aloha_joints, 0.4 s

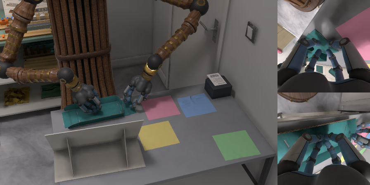R joints 71 37 -110 122 51 -81 11, 461 -20 24, 1 47 -88, 72 61 33, 12, tips 0 -15 178, 16 0 179, 0 16 179, -16 0 179. L joints 67 79 -126 121 78 -41 -36, 477 175 28, 1 -49 -87, -2 87 -49, 31, tips 0 25 178, 25 0 179, 0 -25 179, -25 0 179. Torso joints 350. Base. Camera 1927 -188 1296, -75 21 -62, 28 96 -1
[1.169, 1.383, -2.203, 2.111, 1.370, -0.713, -0.634, 0.16, 0.000, 0.025, 0.178, 0.025, 0.000, 0.179, 0.000, -0.025, 0.179, -0.025, 0.000, 0.179, 1.241, 0.639, -1.925, 2.138, 0.893, -1.421, 0.192, 0.06, 0.000, -0.015, 0.178, 0.016, 0.000, 0.179, 0.000, 0.016, 0.179, -0.016, 0.000, 0.179, 0.350, 0.000, 0.000, 0.000]

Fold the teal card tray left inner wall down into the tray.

[1.164, 1.389, -2.181, 2.131, 1.380, -0.721, -0.618, 0.12, 0.000, 0.026, 0.180, 0.025, 0.000, 0.179, 0.000, -0.025, 0.179, -0.025, 0.000, 0.179, 1.245, 0.633, -1.944, 2.106, 0.881, -1.398, 0.176, 0.13, 0.000, -0.029, 0.185, 0.016, 0.000, 0.179, 0.000, 0.016, 0.179, -0.052, -0.013, 0.190, 0.348, 0.000, 0.000, -0.001]
